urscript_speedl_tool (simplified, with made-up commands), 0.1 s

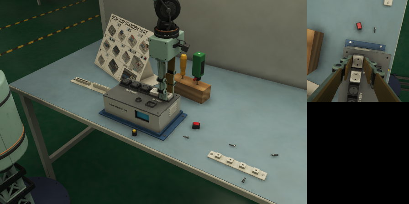R 39 618 984, 0 100 0, -55 0 -84, 39. Base. Camera 759, -1 56 83, 100 2 0

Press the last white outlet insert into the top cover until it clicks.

speedl(in_tool([0.000, 0.000, 0.000, 0.00, 0.00, 0.00]), a=5)
rq_move(186)
set_base([0.000, 0.000, 0.00])
